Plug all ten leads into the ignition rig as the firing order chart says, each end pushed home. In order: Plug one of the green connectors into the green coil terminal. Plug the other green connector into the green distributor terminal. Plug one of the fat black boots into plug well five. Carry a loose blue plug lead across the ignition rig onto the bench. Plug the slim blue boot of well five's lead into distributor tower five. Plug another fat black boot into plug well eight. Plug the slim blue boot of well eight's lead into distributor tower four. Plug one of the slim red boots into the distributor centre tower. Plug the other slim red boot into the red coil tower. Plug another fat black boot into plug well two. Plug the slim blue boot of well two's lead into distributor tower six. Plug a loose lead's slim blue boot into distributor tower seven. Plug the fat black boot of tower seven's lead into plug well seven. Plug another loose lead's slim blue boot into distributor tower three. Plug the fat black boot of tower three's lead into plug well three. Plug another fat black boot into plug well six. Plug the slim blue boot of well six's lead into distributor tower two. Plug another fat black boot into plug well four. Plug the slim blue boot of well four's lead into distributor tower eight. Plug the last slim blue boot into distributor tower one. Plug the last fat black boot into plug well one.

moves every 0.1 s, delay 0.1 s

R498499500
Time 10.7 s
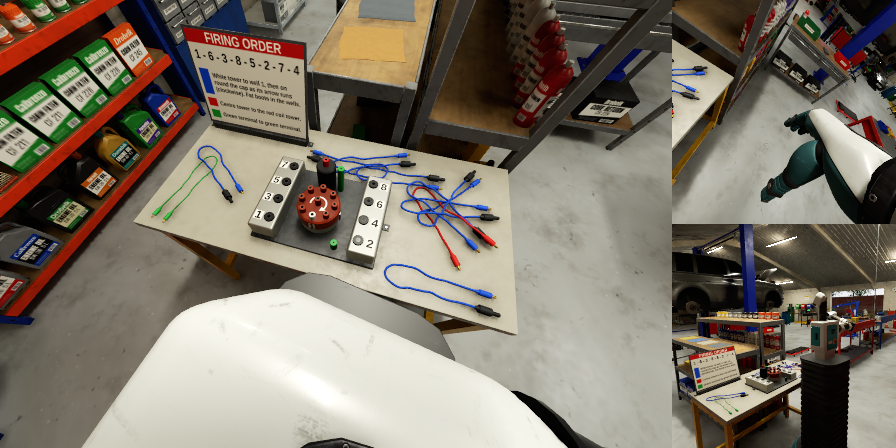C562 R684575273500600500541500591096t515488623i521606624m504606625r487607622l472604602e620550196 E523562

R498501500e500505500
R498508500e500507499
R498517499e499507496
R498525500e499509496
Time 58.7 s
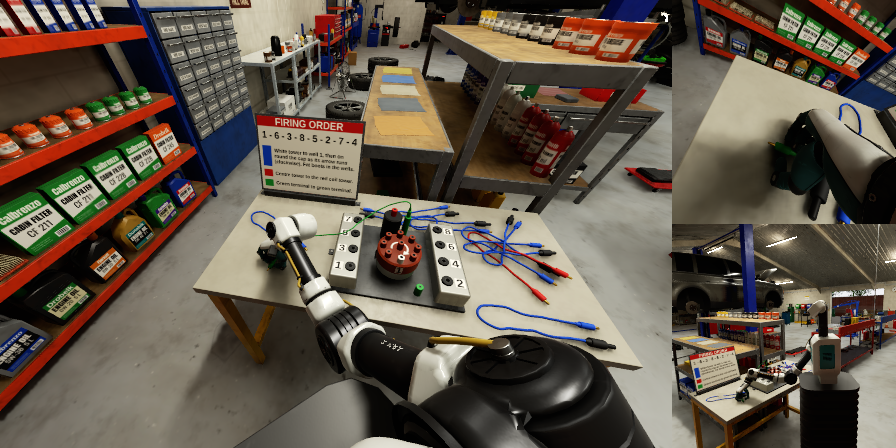C543 R451661372492598484413500549015t517526606i517569608m506544574r490540566l478539560e507618296 E470542

Ri500495500
Rt500502500i500495500
Ri500495500
Rt500501500i501495500
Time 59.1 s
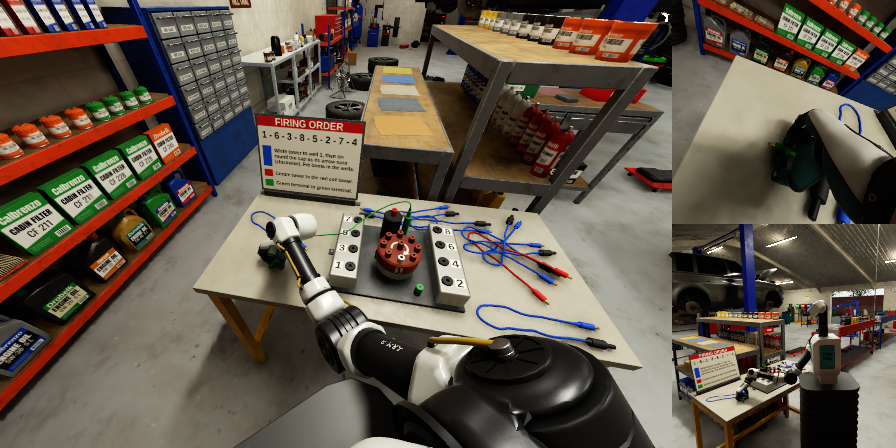C543 R451661372492598484413500549007t518531606i518562608m506544574r490540566l478539560e507618296 E470542

Rt500503500i501495500
Rt500504500i501495500
Rt500504500i501495500
Rt500501500i500499500
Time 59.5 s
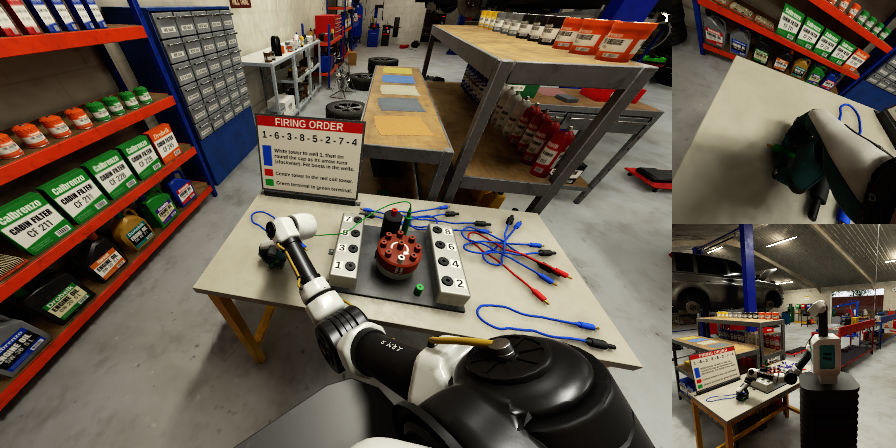C543 R451661372492598484413500549002t518533607i519557609m506544574r490540566l478539560e507618296 E470542

Rt501508495i502491494m500500499r500500499l501501498
Rt502517489i503483487m500500497r500500497l501500497
Rt503524483i505478481
Rt503524484i504478482m500500497r500500497l501500497
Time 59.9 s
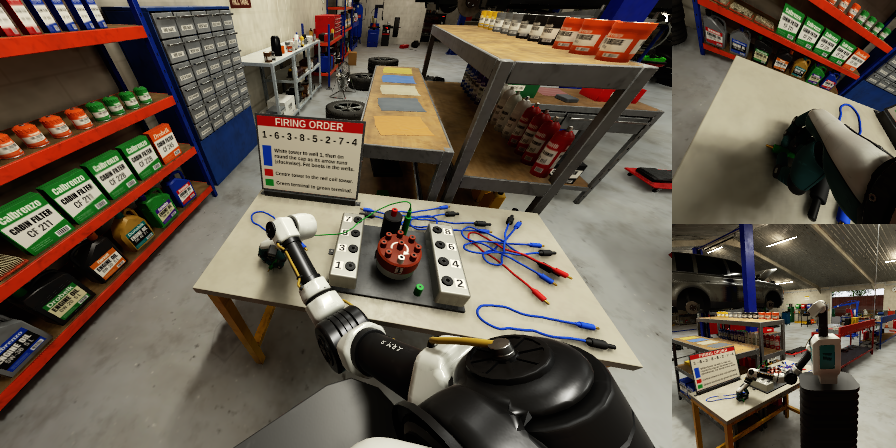C543 R451661372492598484413500549001t518533607i520556608m506544572r490540564l479539558e507618296 E470542

Rt503525483i505476482m500500497r500500497
Rt503526482i505477483m500500497r500500497l501500497
Rt503526480m500500497r500500497l500500498
hold
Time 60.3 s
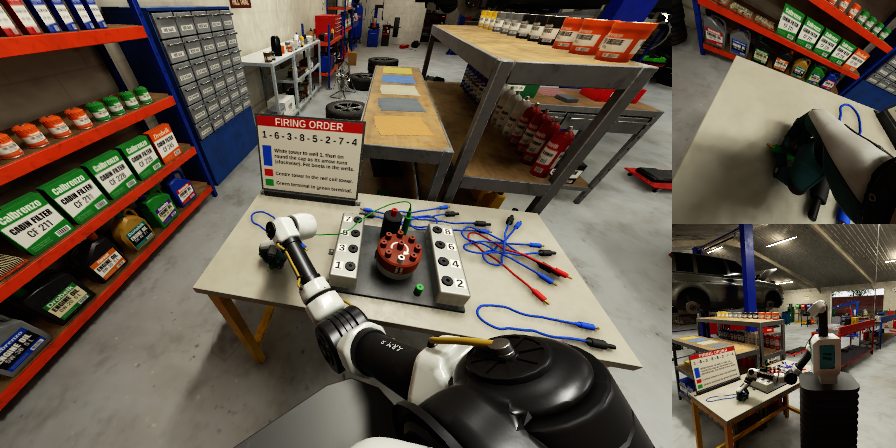C543 R451661372492598484413500549001t518533608i519555608m507544569r491540561l480539555e506618296 E470542

Rm500500497r500501497l500501498
hold
Rm500500497l500501498
hold
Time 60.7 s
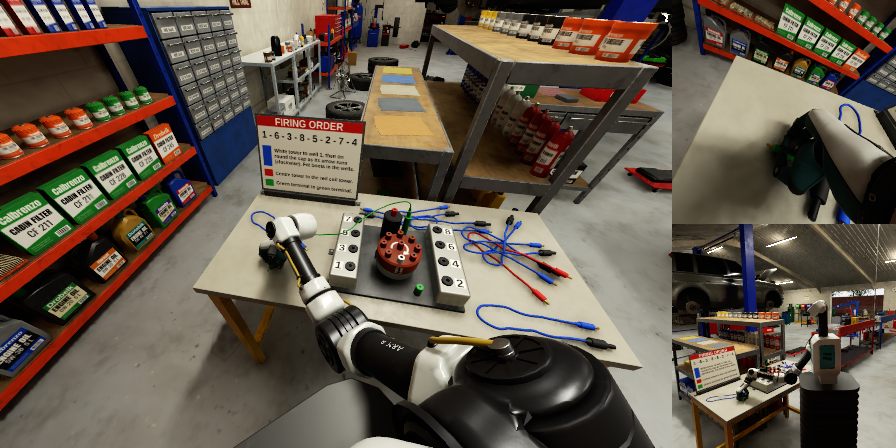C543 R451661372492598484413500549001t518533608i519555608m507544565r491540558l479540552e506618296 E470542

Rm500501498r499501499l500501499
hold
hold
R501488493502499501500t503526479i505478484r500502499l500501499
R503476487504497503500
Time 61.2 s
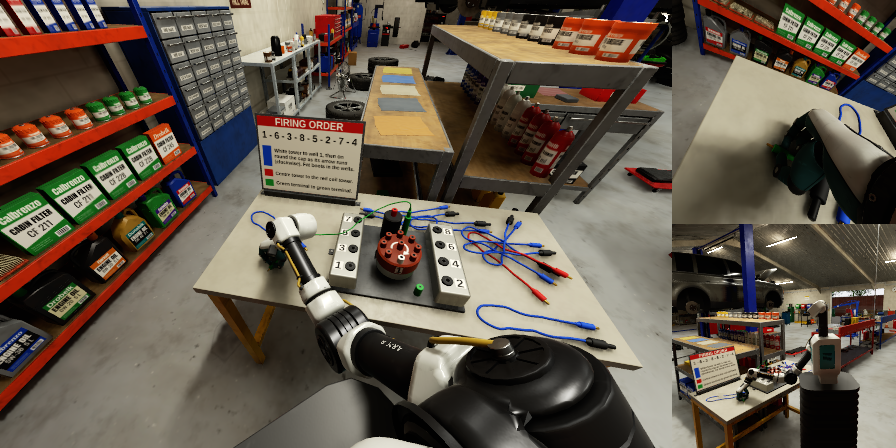C543 R451660371491598485413500549001t518533608i519555608m507545563r490542556l479541551e507619295 E470542

R508465478507495505500
R515460470509494506500
R523462464511494506500
R529466463512495506500
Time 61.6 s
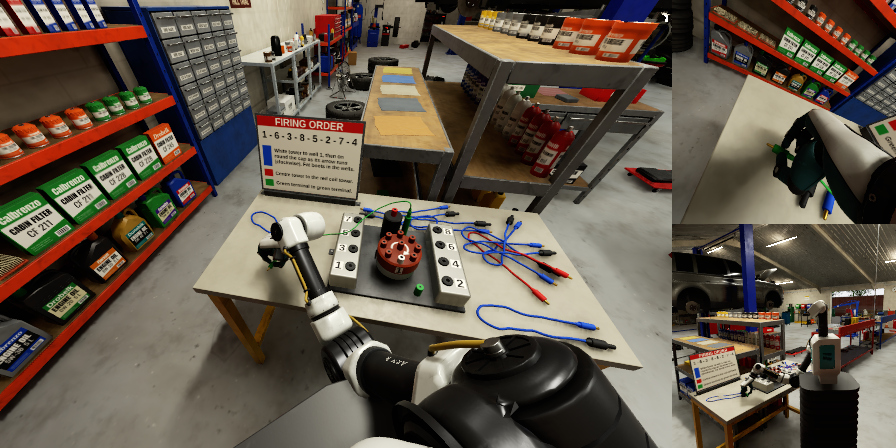C543 R456645361484599497410487542001t518533608i519555608m507545563r490543556l478542551e511626284 E470542

R535473463514496506500
R538479465515498506500
R540487468516500507500
R541493472517501507500
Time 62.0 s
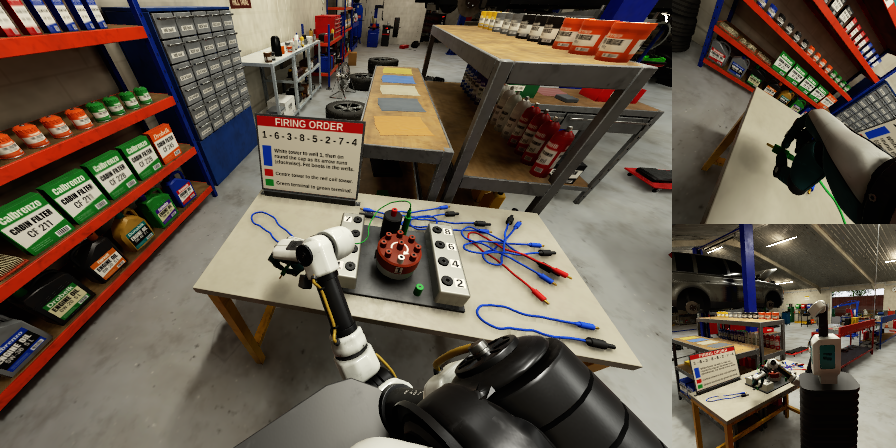C543 R470637348476595518411471535001t518533608i519555608m507545563r490543556l478542551e525634267 E470542

R542499476517503507500
R542503480517505506500
R544506484517507505500
R547508487517508504500
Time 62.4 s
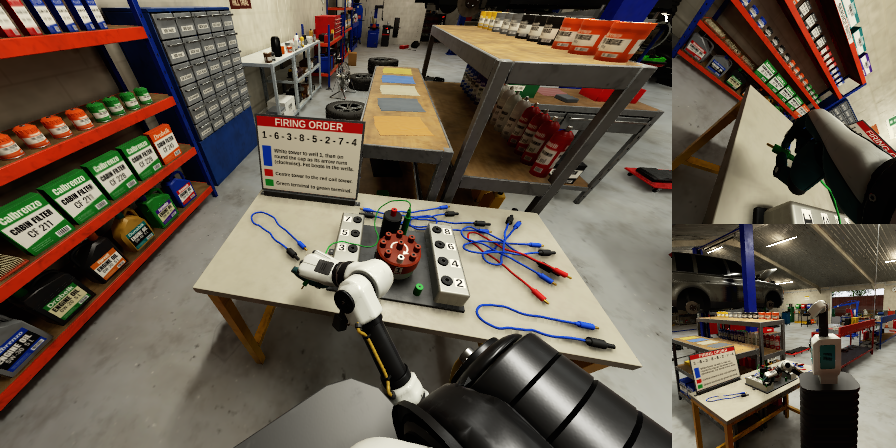C543 R488637340471586541416456532001t518534608i519555609m507545563r490543556l478542551e553634248 E470542

R549506489517509501500
R549503491517510498500
R545498492515510494500
R539495492513510490500
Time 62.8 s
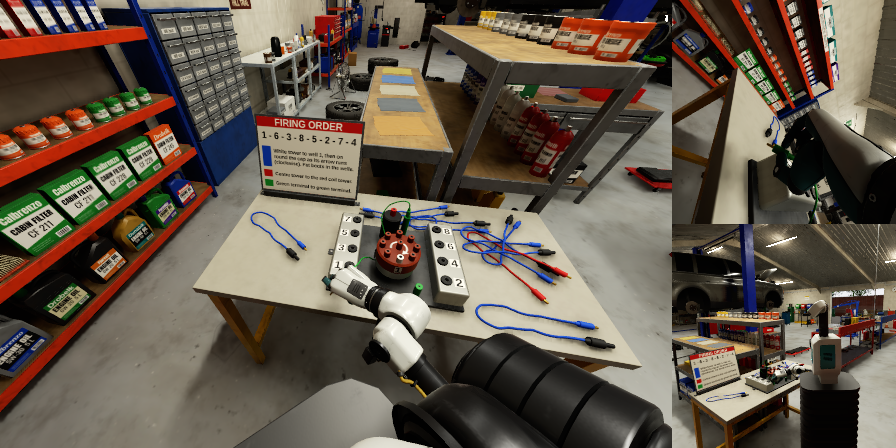C543 R507638337479575563419451532001t518534608i519555609m507545563r490543556l478542551e579620234 E470542

R532493493511510487500
R529494495509511485500
R527496497506512484500
R527498498505513484500
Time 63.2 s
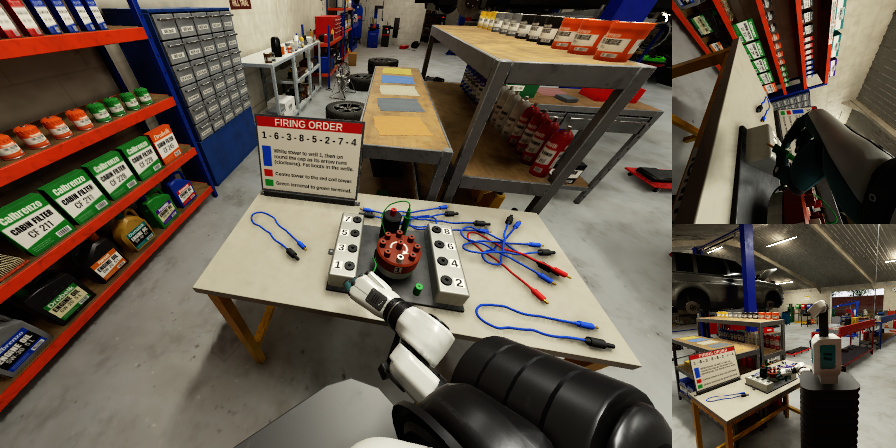C543 R521636335503569572416463539001t518534608i519555609m507545563r490543556l478542551e584614226 E470542

R529499499504513485500
R531500500504513485500t503526478
R535502502504513485500
R539503504504513485500
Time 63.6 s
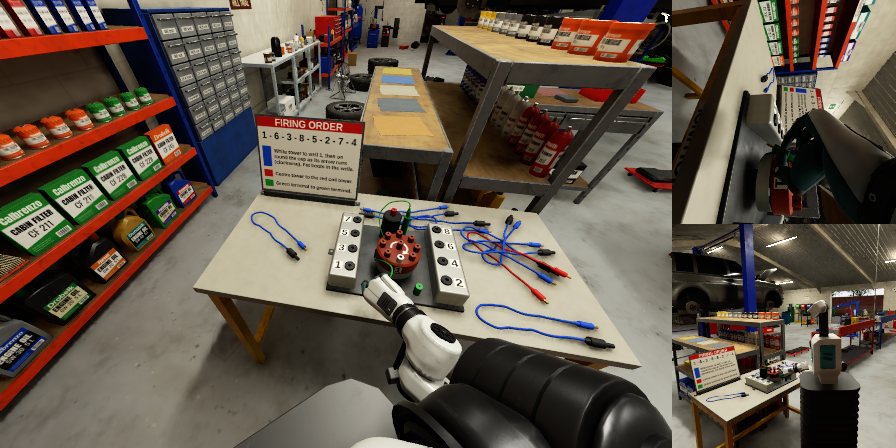C543 R536636334530562572418478553001t518534608i519556609m507545563r490543556l478542551e594606229 E470542

R542504508504511484500
R543504512503509483500
R543504518503508482500
R541503523503507482500
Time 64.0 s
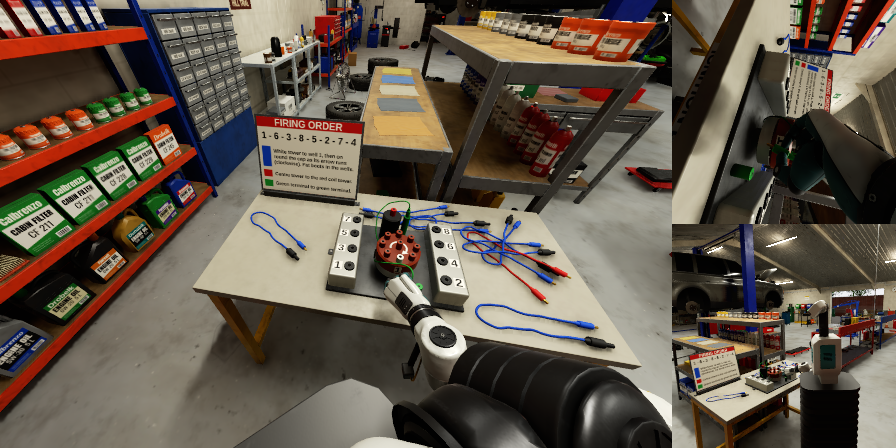C543 R554637338551550570422494562001t518534608i519556609m507545563r490543556l478542551e612587251 E470542

R532504523503505485500
R521505519502503489500
R511503510501502493500
hold
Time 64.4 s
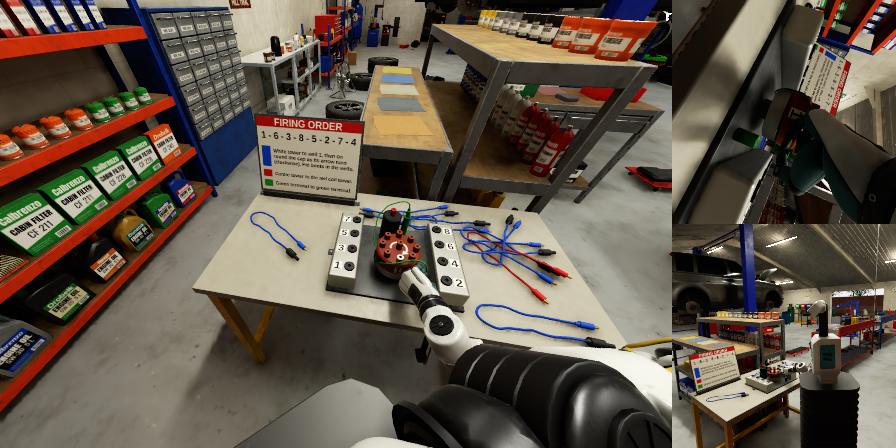C543 R565639345562539568425504566001t518534608i519556609m507545563r490543556l478542551e614579263 E470542

R500499500
R499500501
hold
hold
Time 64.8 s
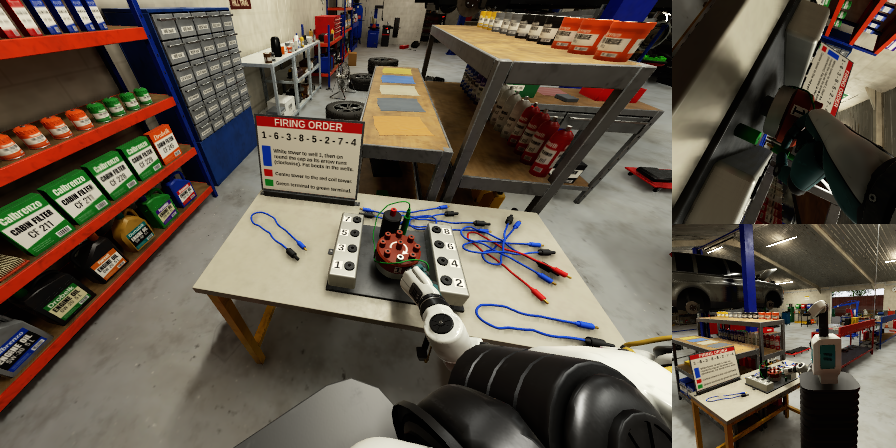C543 R566639345562539568425504566001t518534608i519556609m507545563r490543556l478542551e615579264 E470542

hold
R497502500499500498500
R495506501499500497500
R495508501499500498500
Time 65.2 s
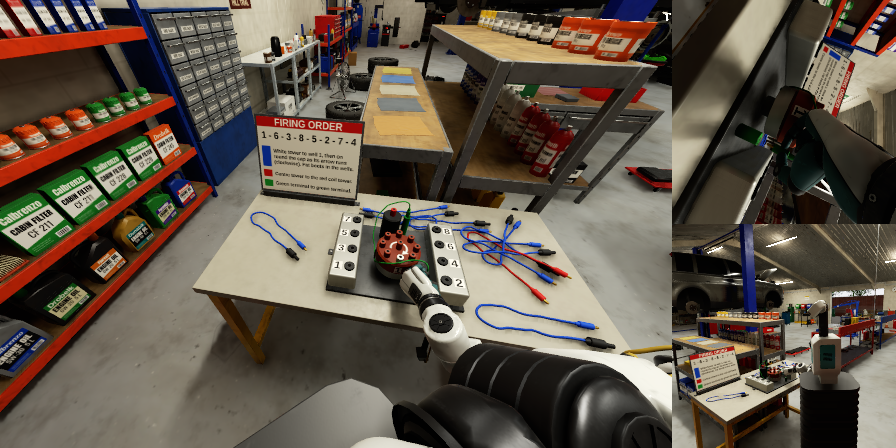C543 R565640345563538568425507566001t518534608i519556609m507545563r490543556l478542551e612586257 E470542

R496508500
R498507500
R498507500
R498504501
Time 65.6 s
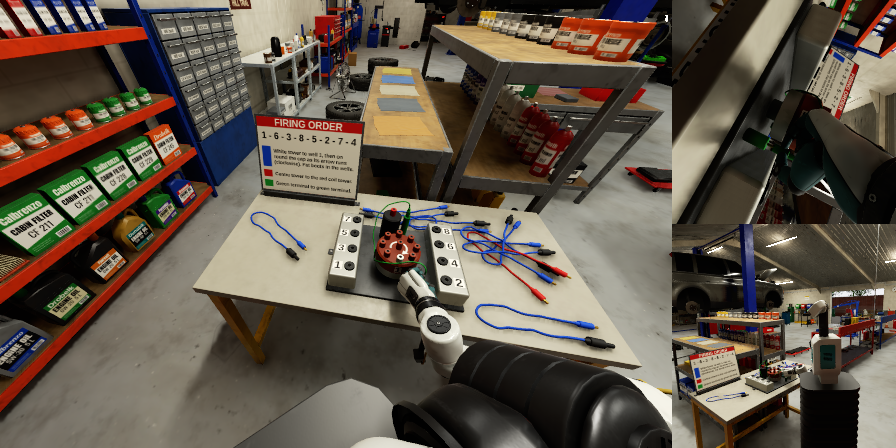C543 R565643345563538568425507566001t518534608i519556609m507545563r490543556l478542551e609593251 E470542

R498503501
R499503500
hold
hold
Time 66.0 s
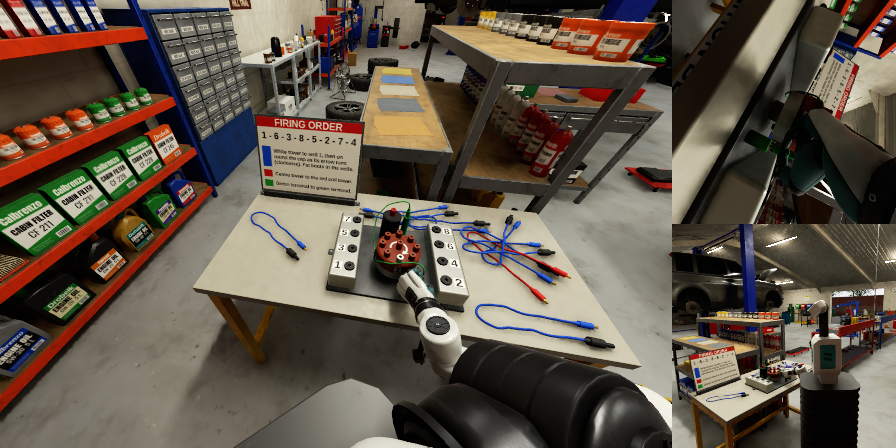C543 R565644345563538568425507566001t517534608i518556609m507545563r490543556l478542551e608594250 E470542

R499501501
hold
R499501501497502502500
R499501501493505506500
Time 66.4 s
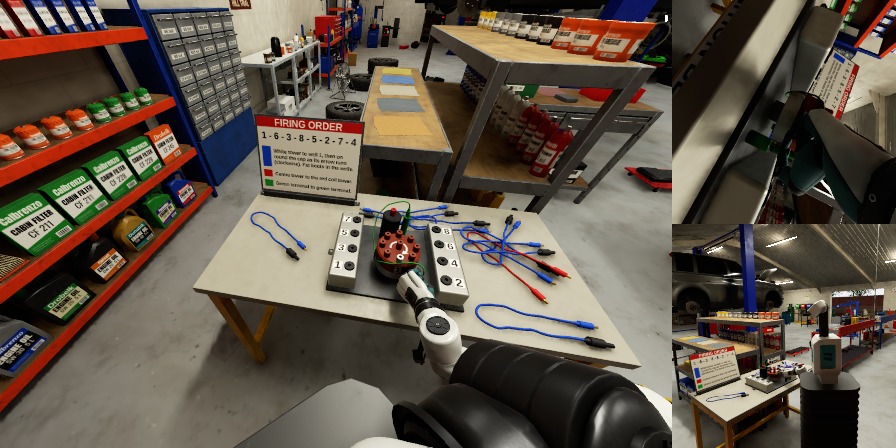C543 R565644345563539567426507566001t517534608i518556609m507545563r490543556l478542551e608594250 E470542

R500503501493507507500
R500507500497507506500
R500511499501508504500
R500513498502508503500
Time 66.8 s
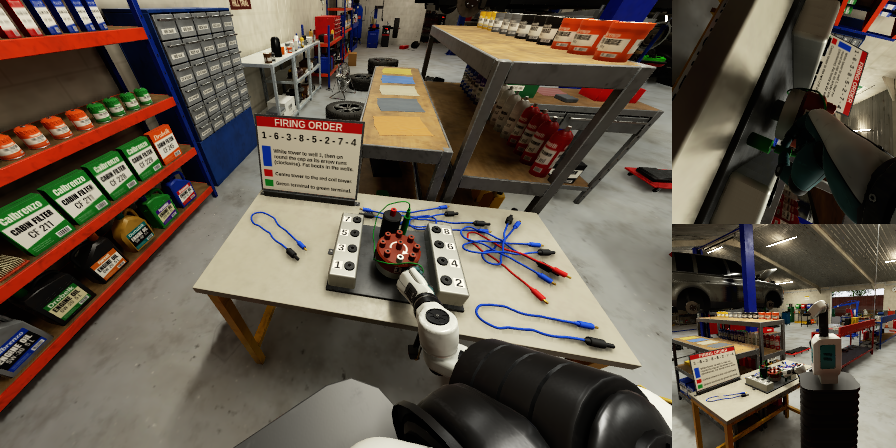C543 R565645345566547559431504573000t514536606i518557610m507545563r490543556l478542551e605599248 E470542

R500515499501510502500t506522484i506475479
R500517500500511501500
R500516501499512500500
R500513501499512500500
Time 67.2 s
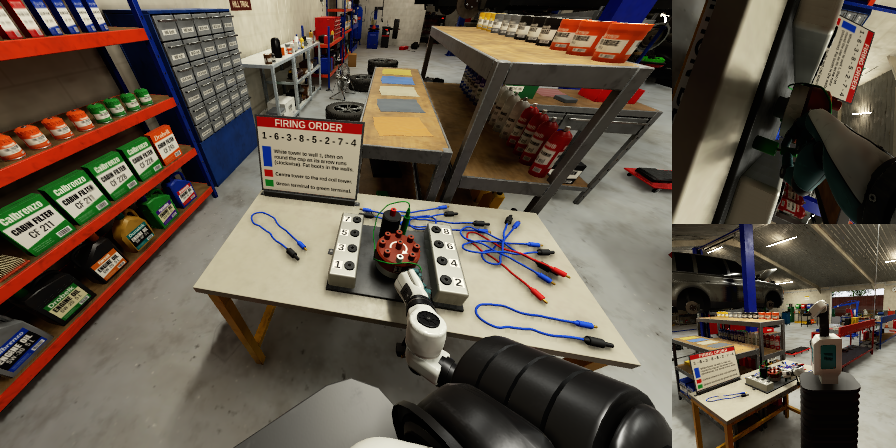C543 R565648345573546551442501581000t510537606i518557610m507545563r490543556l478542551e592612241 E470542

R499508500498509500500
R499504500497505500500
R499500501496502499500
R499497502496501498500
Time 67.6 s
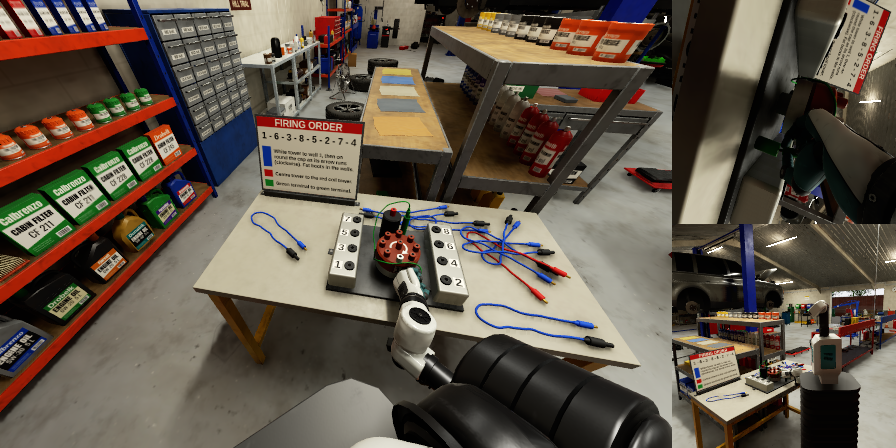C543 R565648345576547544448504585000t510536606i518556610m507545563r490543556l478542551e587617240 E470542

R499496502
R498496502
hold
hold
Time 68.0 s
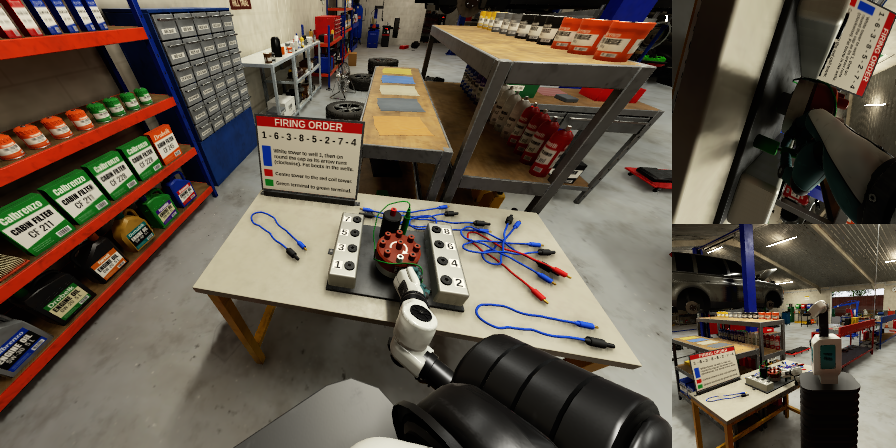C543 R565647345577547544448506585000t513536606i519556611m507545563r490543556l478542551e587617240 E470542

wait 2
R498499501499501500500t506518489i504480484
R498501501499500500500t502507497i501492496
Rt500499500i500501500
Rt500497500i500503500
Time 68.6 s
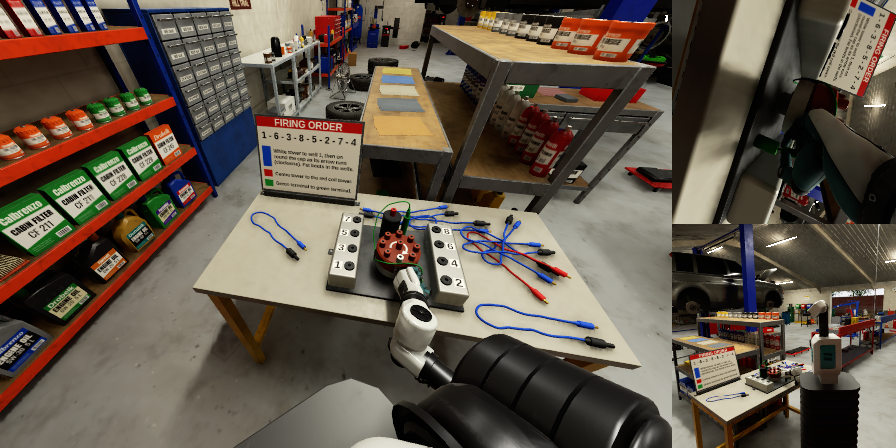C543 R565647345576547544447507584000t512535606i519556611m507545563r490543556l478542551e587617240 E470542

Rt501495501i500506500
Rt503489501i499512498m500499505r500498504l500498504
Rt504490501i498513497m500500506r500499504l500499503
Rt504498499i498513497m500500506r500498507l501498506
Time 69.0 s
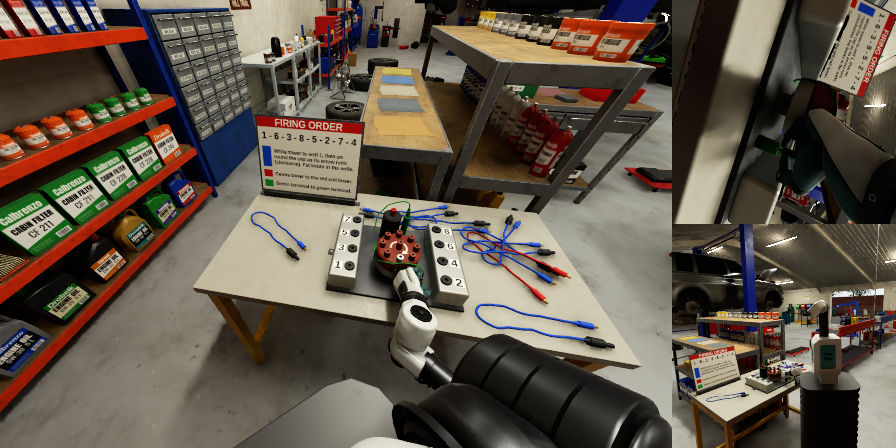C543 R565648344576547544447507585009t514527607i519560609m507544566r490542558l478541552e588616240 E470542

R497498504i498511498m500500506l500499503
Rt501504499i498510499m500499505r500500504l500500502
Ri498510501r500500502l500500502
R497495507501502501500i498510501r500500502
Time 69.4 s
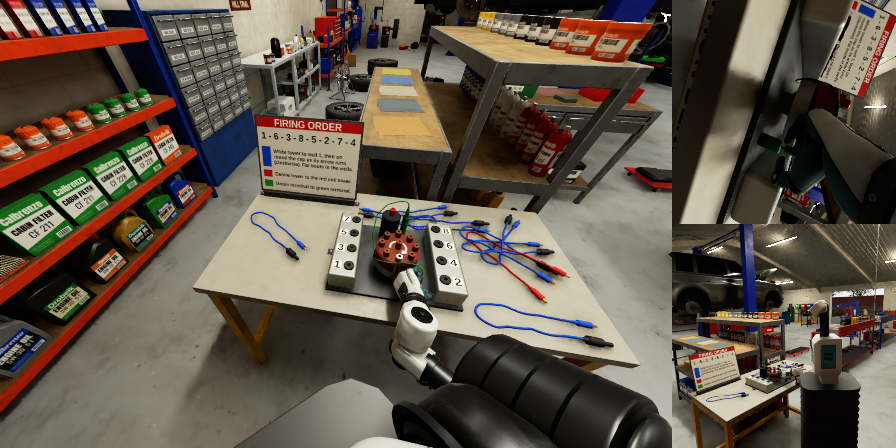C543 R565648344576547544446507584011t517528606i518564605m507543573r490541564l478540556e587616240 E470542

R498492508503502501500i498510502
R498489510504503502500r500500502l500500502
R499487511505503503500i497510502m500500501
R499487511505503503500t500505500i498499502
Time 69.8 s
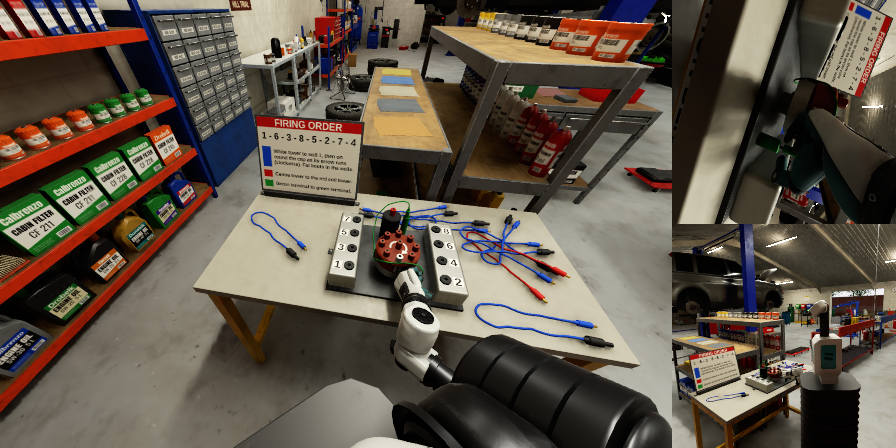C543 R566647345575547546446505584011t517528606i519565607m507543574r490541566l478540559e590614242 E470542

Ri498497501
Ri498496500
Ri498495500l501499500
R500491508i498496500
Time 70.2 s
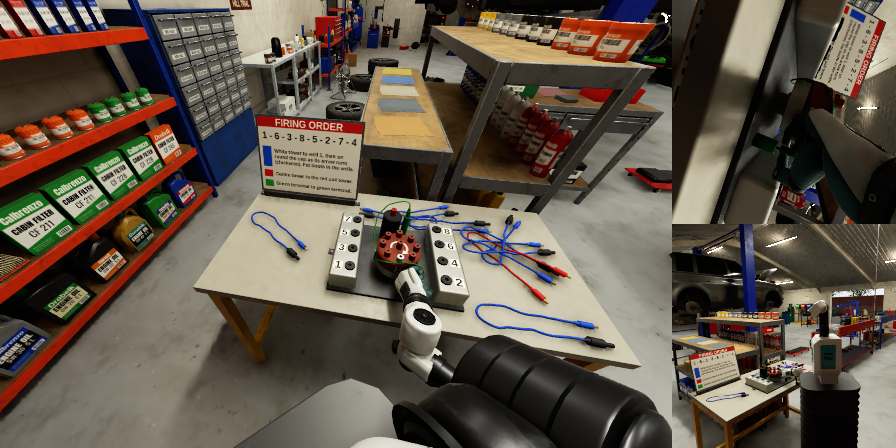C543 R566647345575545548444504583003t517533606i521560607m507543574r490541566l478540559e592613241 E470542

Rt500497500i498496500
Rt501502498i499497498r500500499
Rt502512494i501489493m500500497r500500497l500501498
Rt503522488i502483486l500500497
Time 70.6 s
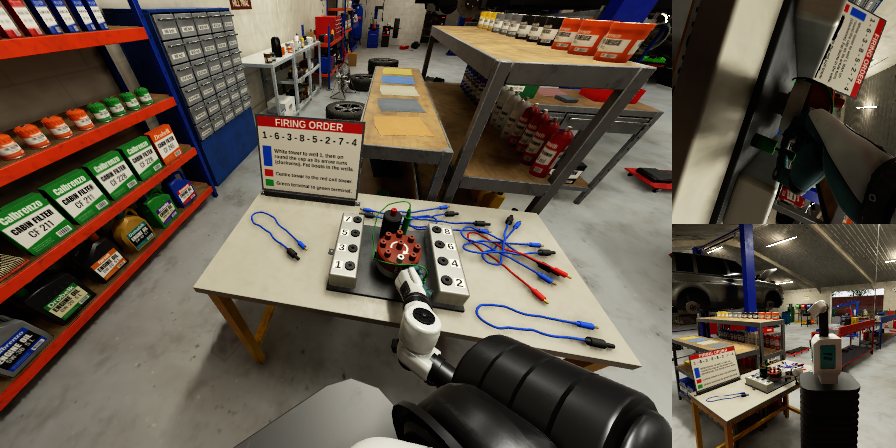C543 R566646345575545548445503583002t518532606i521556608m507543574r490541566l479539559e591613241 E470542

Rt503523485i503480484m500500497r500500497l501500497
Rm500500497r500500497l501500497
Rm500500497
Ri503479483m500500497r500500497l500500498
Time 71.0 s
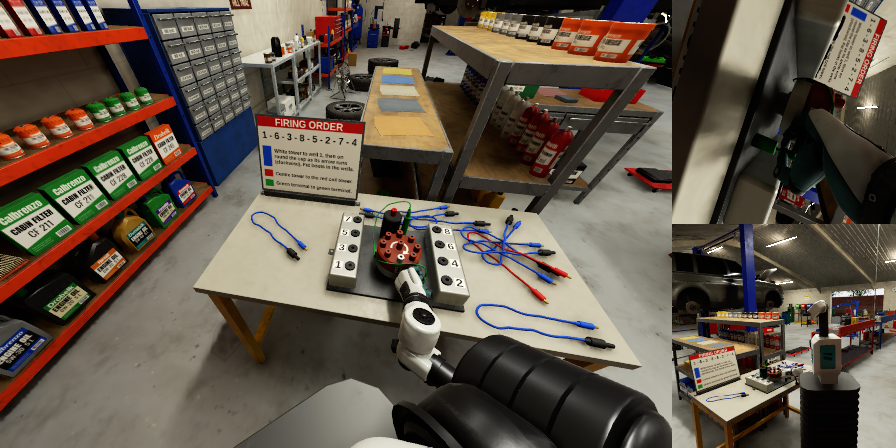C543 R566647345575545548445503583001t517534607i520556608m507543570r490541562l479539556e591614241 E470542

Rm500500497r500500497l500500498
hold
Rt503522484m500500497r499501497l500501498
hold
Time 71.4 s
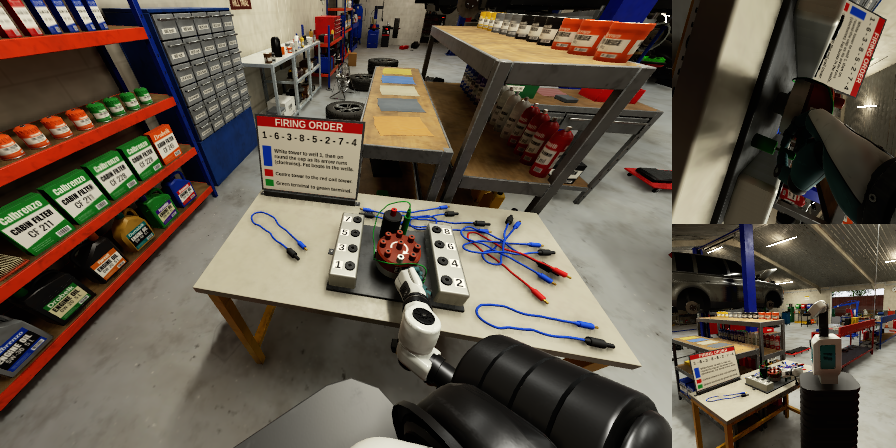C543 R566647345575545548445503584001t517534607i520556608m507543567r491540559l479539553e591614241 E470542

hold
R500493505t502512493i501488492
R500494504t500499500i500499500m500500501r501499501l500499501
R500493503t500498500i500502500
